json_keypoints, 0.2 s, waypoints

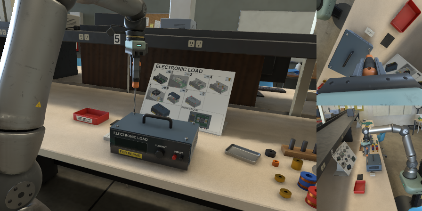R 525 -44 260, 0 0 -100, 78 62 0, 31. Base. Camera -194 -362 388, 91 28 -30, 31 -95 6
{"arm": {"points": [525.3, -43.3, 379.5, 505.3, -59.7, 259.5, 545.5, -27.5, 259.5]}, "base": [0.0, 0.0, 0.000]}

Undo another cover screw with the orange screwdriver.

{"arm": {"points": [525.2, -43.1, 377.5, 509.8, -57.9, 257.6, 539.4, -28.6, 257.4]}, "base": [-0.1, 0.0, 0.000]}
